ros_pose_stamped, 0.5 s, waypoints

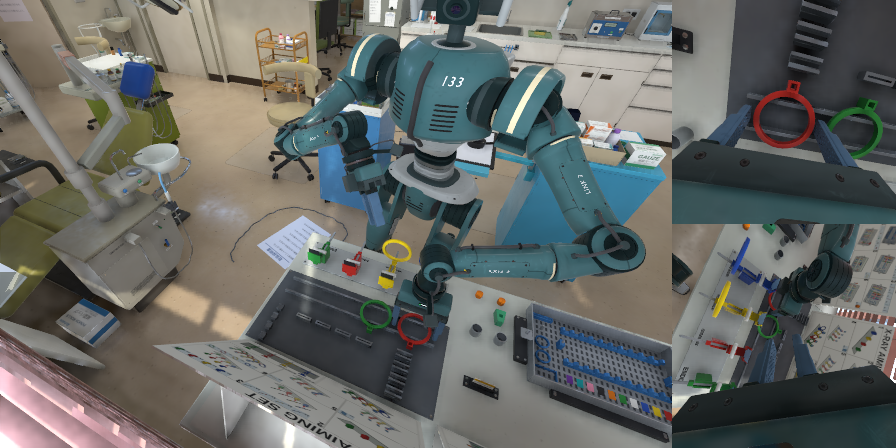R 388 81 1072, 19 58 -79, 39 69 61, 24. L 418 247 846, 14 5 -99, 34 -94 0, 88. Base. Camera 813 362 1533, -53 -50 -69, -69 73 0
right_pose: {position: {x: 0.3882, y: 0.0811, z: 1.0724}, orientation: {x: 0.220, y: 0.920, z: 0.323, w: 0.026}}
right_gripper: {position: 0.0245}
left_pose: {position: {x: 0.4178, y: 0.2468, z: 0.8460}, orientation: {x: -0.982, y: -0.172, z: -0.072, w: 0.013}}
left_gripper: {position: 0.0877}
base: {forward: 0.0000, left: 0.0000, turn_left: 0.000}

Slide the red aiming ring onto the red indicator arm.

right_pose: {position: {x: 0.3881, y: 0.0810, z: 1.0724}, orientation: {x: 0.220, y: 0.920, z: 0.323, w: 0.026}}
left_pose: {position: {x: 0.4182, y: 0.2469, z: 0.8430}, orientation: {x: -0.982, y: -0.172, z: -0.073, w: 0.013}}
left_gripper: {position: 0.0477}
